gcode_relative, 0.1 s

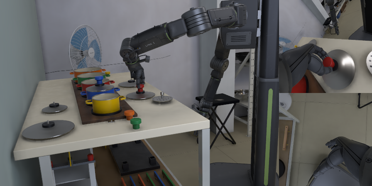R 276 -276 441, 27 72 -63, 10 -68 -73, 81, tips 13 -10 103, 18 89 104, 3 90 105, -11 90 102, -24 88 86. L 490 349 906, 0 0 -100, 1 100 0, 28, tips 13 -19 104, 20 -59 105, 5 -59 104, -9 -36 47, -18 -35 43. Base. Camera 172 1572 1177, 25 -94 -24, -97 -24 -6

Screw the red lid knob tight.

T1 G91 G1 X0.3 Y-0.1 Z-0.3
T2 G91 G1 X0.0 Y-0.1 Z1.1 A-0.3 B0.0 C0.4 S14.8
T2 M100 (thumb) -1.0 8.0 1.0
T2 M100 (index) 1.0 -4.1 1.1
T2 M100 (middle) 0.0 -4.2 1.1
